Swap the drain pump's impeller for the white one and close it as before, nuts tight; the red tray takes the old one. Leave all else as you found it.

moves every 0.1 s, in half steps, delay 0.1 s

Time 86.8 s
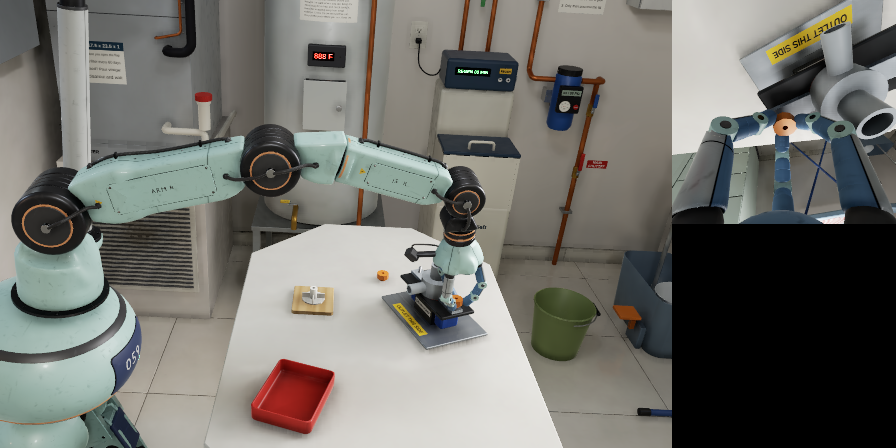C527 R570680522511599511543486589022t500482646i513514646m482508646e477602507

R498500500488404488500i491486493m516496493
R498500500488402488500
R500500500488402488500t500510496i492487494
R500500498490402488500
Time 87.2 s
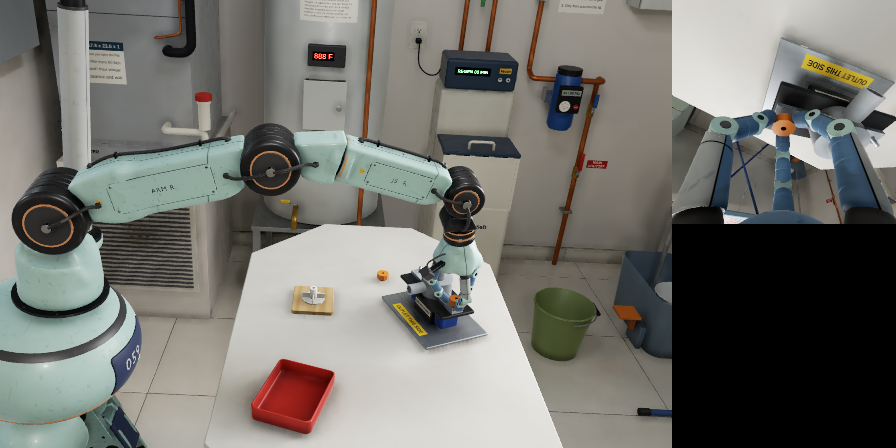C527 R570680522511599510470493595021t500481646i514511646m482508646e477602507

R500500498489404490500
R500500498488402488500
R500500498488402488500
R500502498489410490500
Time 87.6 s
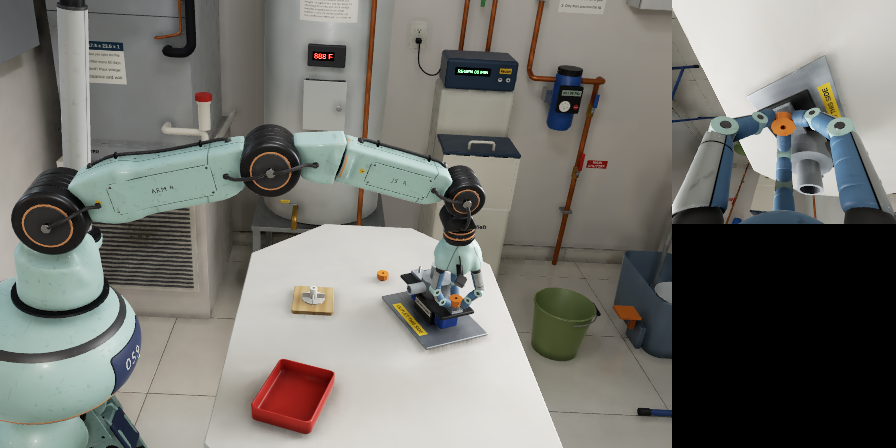C527 R569680522511599510414504551021t500480647i516509646m485509646e477603507

R500496498493444493500t500512494m511495494
R500490498
hold
R502496498500500500500
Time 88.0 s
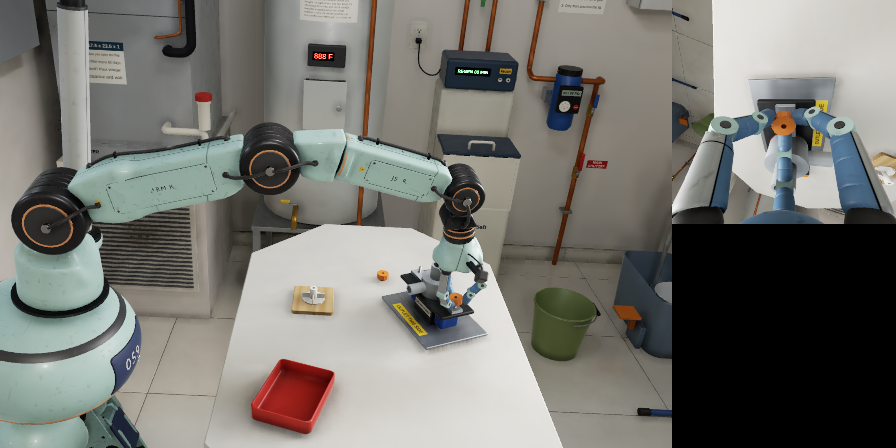C527 R569679522511599510402509519021t500481646i517509646m486510645e477602507

Ri489489494m509493496
hold
R500496498m508492496
R500488498
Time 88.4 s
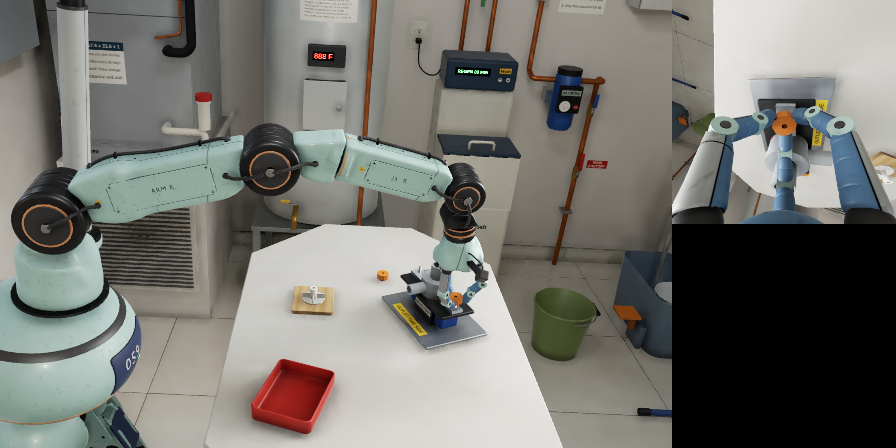C527 R569679522511599510402509519021t500481646i517509647m486510646e477602507

R500478498
R499472494501506496500
R495474489501514492500
R489490476502530484500i488490493m508492495
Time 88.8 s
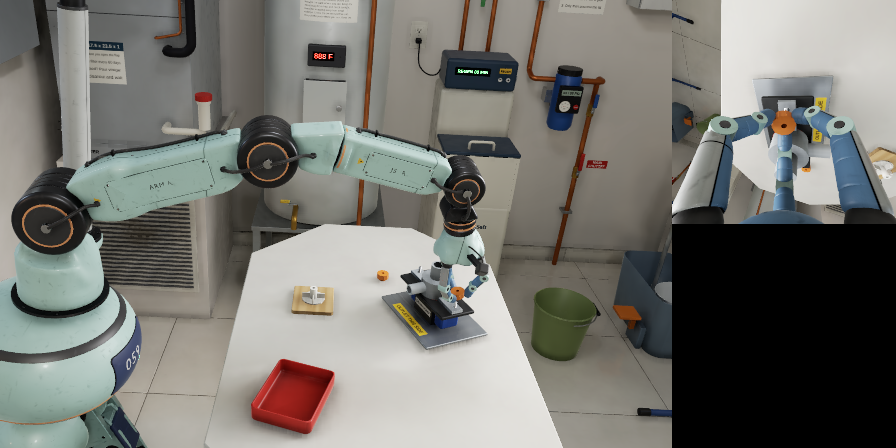C527 R569674521513599510403511522021t500480646i517508647m486509646e476598507

R483510463503546476500
R475520452508558471500
R472526443512566469500
R475534438516570486500m507492496
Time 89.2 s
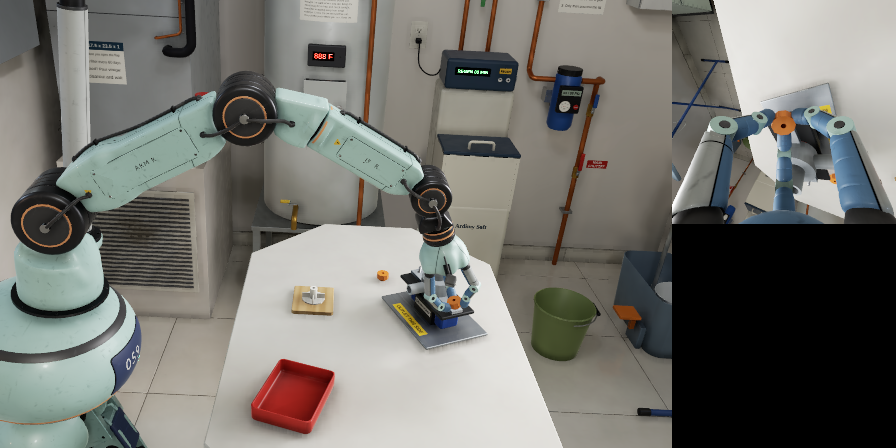C527 R566676512534594506421525556021t500480646i517508646m485509645e468579504

R479542438523570509500t500511495i490492494m505493496
R486544443522564529500t500510496i491493496m504494498
R489540450516554541500t500511495i491492495m505493496
R490538456512548542500i492492496m505494497
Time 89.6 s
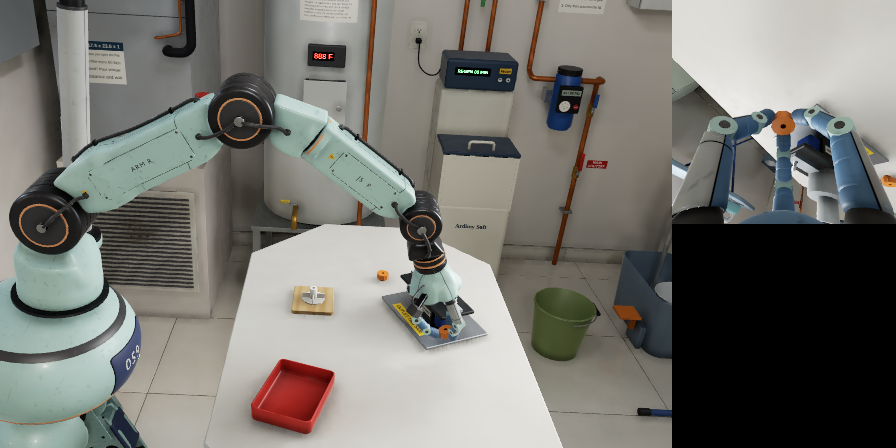C527 R561685499527596503457509590022t500480646i517509646m484508646e467579499

R492536460508548542500t500510496i494493497m504495498
R494540469506536531500i493492496
R496546483502518516500t500512494i491491495m506494496
R497544493501508508500t500511495i494493496m504495497
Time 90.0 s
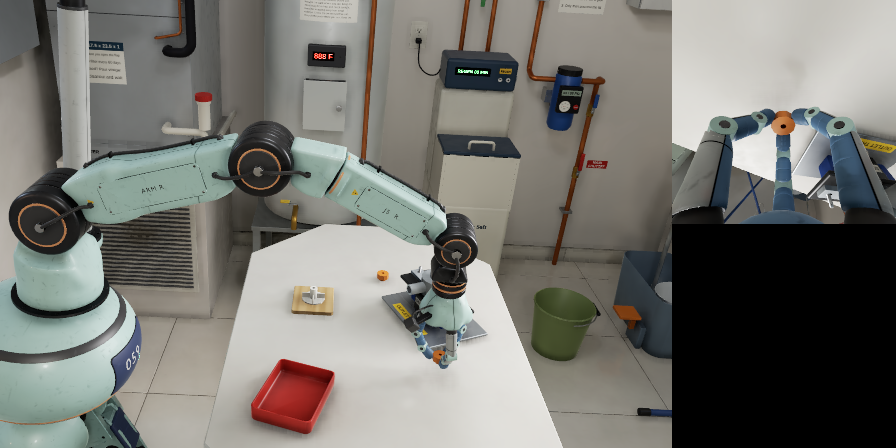C527 R559693491502600505485496599022t500480646i517509646m484508646e476597494

R500534500
R500520500t500510496
R500508500m504495498
hold
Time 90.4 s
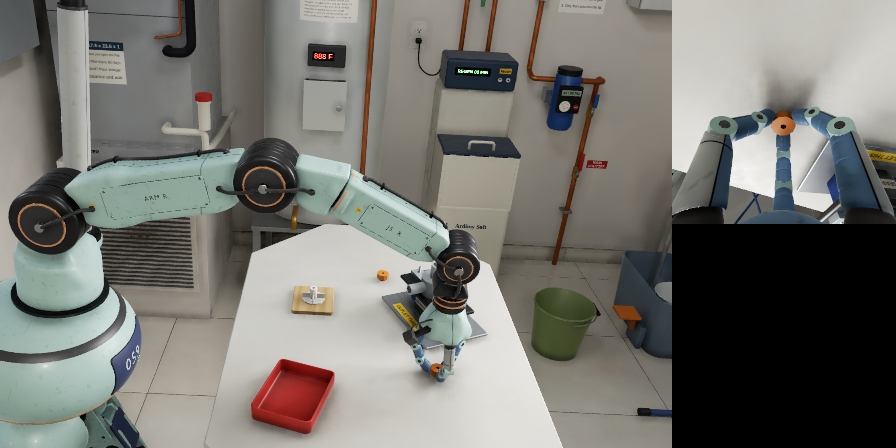C527 R558700491500600505488495599022t500480646i517509646m484508646e478604494

hold
Rt500507497i496496498m502497499
Rt500501500i499499500m500499500
R500500500t500498500i502501500m499501500
Rt500496500i504501500m497502500
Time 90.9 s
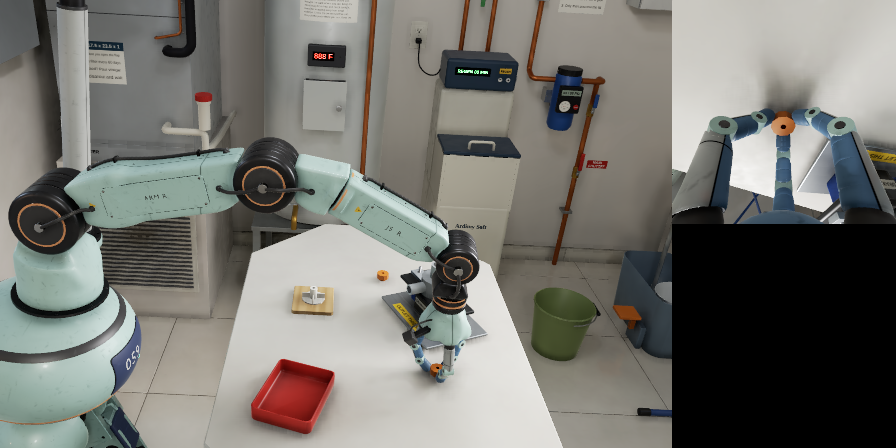C527 R558699491500600505487495599023t500479647i517510646m483509646e478604493

Rt500492500i508504500m493504500
Ri507504500m493505500
hold
Rt500499500m497502501
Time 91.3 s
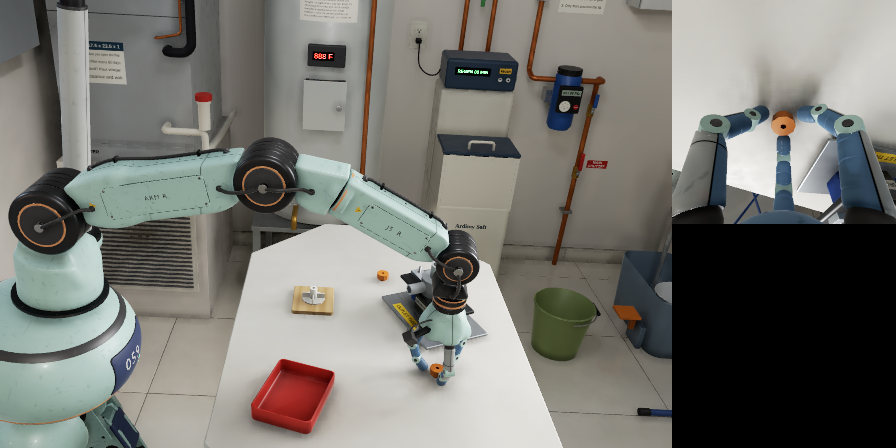C527 R558700491500600505487495599039t500471647i524513646m477513646e478604493

hold
R500498500
R500488500
R500470500
R499456506501500496500
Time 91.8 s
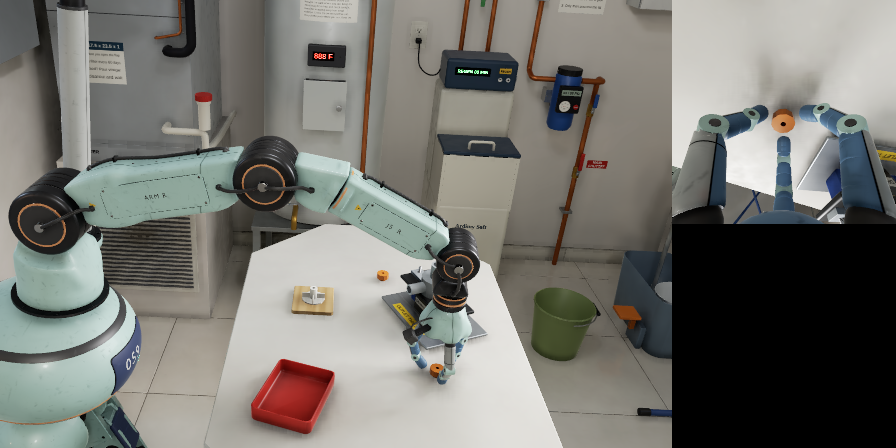C527 R558697491500600505487495599042t500471647i525514646m475514647e477602494

R499448518500504488500
R499448534499506478500
R499450550501508466500
R499452563504510460500
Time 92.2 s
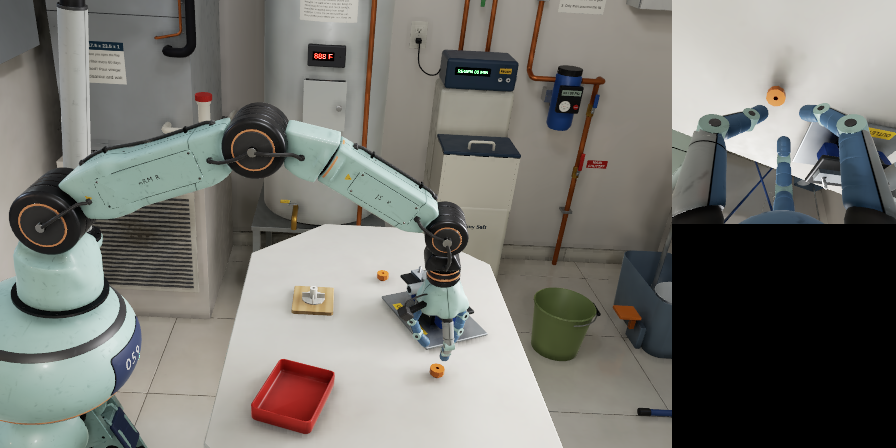C527 R559687496513599504490497599042t500471647i525514646m475514647e473590496

R499452564504512456500
R498452568503512462500
R501450579503512476500
R508450586505512497500
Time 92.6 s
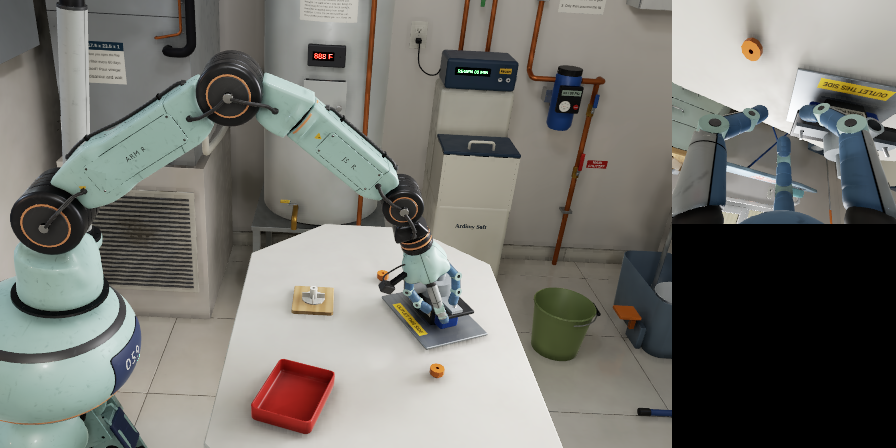C527 R560676511541591504498496600042t500471647i525514646m475514647e462571503

R512456587503510521500
R515460581501510536500
R514468573500510540500
R512474560501508536500
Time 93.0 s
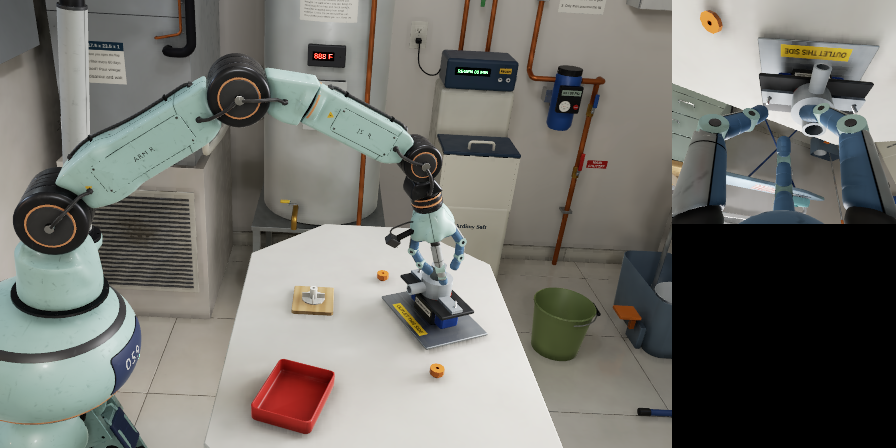C527 R562666529526596502507496600042t500471647i525514646m475514647e463574511

R506480545500506526500
R502488529501502518500
R500496512501500508500
hold
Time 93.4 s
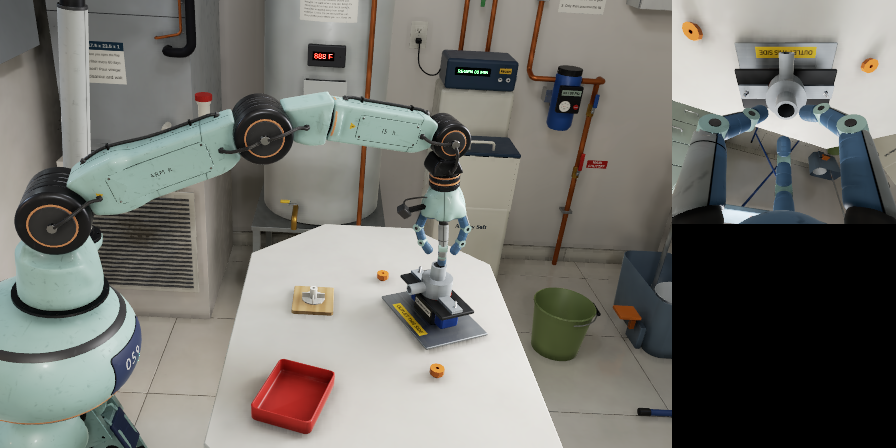C527 R563662538508600502512497599042t500471647i525514646m475514647e472592518

hold
R500500498
hold
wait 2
R502514500
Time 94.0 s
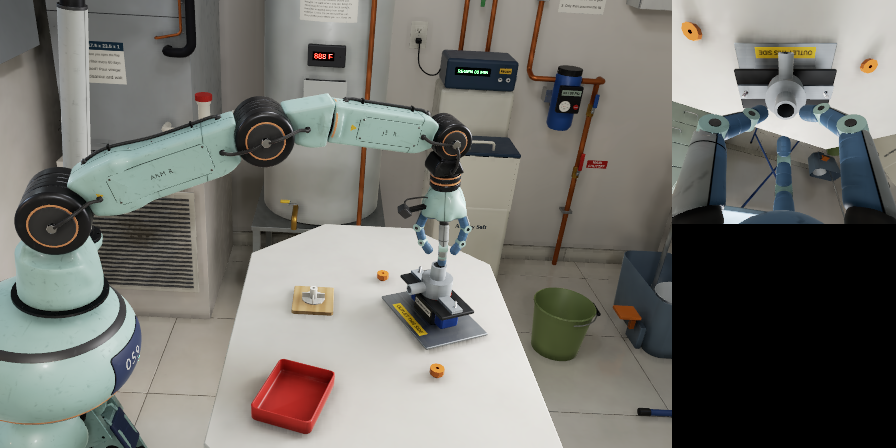C527 R563662538509600502512497599042t500471647i525514646m475514647e473594518

R502528500
R502536500
R500534502500500498500
R500530502
